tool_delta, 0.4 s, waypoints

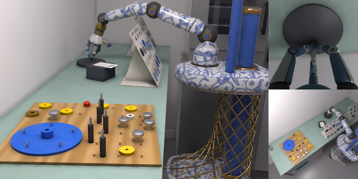R -265 470 2078, -32 94 9, -70 -17 -69, 8, tips 0 -12 146, 13 4 146, -9 6 146. Base. Camera 530, 1 32 95, 100 -2 0

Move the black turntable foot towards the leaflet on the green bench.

R497502472499499500524t500528480i464482468m533481468 B500500500
